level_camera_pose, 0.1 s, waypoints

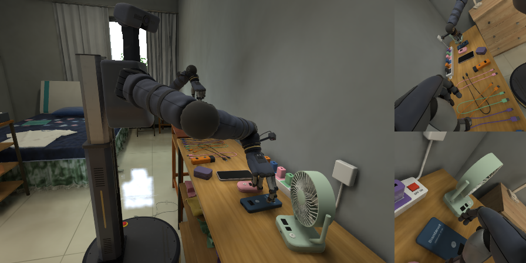R 238 384 603, 0 100 -1, 31 -1 -95, 81, tips 15 -1 124, 24 95 125, 6 95 125, -10 40 66, -21 39 59. L -1 169 1247, 0 100 0, -48 0 87, 28, tips 15 -17 124, 15 -76 125, 7 -43 74, -10 -40 66, -21 -39 60. Base. Camera 442, 1 28 96, 100 -3 0
R560596401500600499531499405081t500500500i500500500m500500500r500500500l500500500 L500542562500600500452500587028t500500500i500500500m500500500r500500500l500500500 B500500500

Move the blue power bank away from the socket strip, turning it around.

R560598401500600499531498405080i500499501 L500542562501600500451500587027r500500499
